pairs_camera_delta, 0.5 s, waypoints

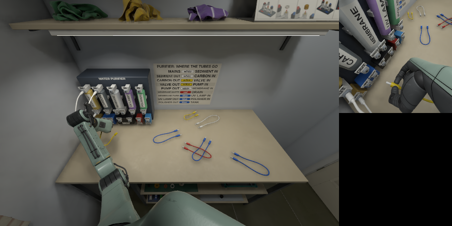R -459 92 805, -57 25 78, 82 20 54, 0, tips 23 41 129, 25 66 131, 8 54 76, -14 52 67. Base. Head -63 43. Camera 758, 0 -73 -68

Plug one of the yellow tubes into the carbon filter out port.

position x=-18 y=-41 z=+44 rotation rx=-9.4 ry=-0.3 rz=+20.5 thumb thumb_x=+5 thumb_y=+29 thumb_z=-18 index index_x=+6 index_y=-25 index_z=-18 middle middle_x=+0 middle_y=+0 middle_z=-1 ring ring_x=+0 ring_y=+0 ring_z=+0 | base forward=+0 left=+0 turn_left=+0.0 | head pan=+0.2 tilt=+0.0
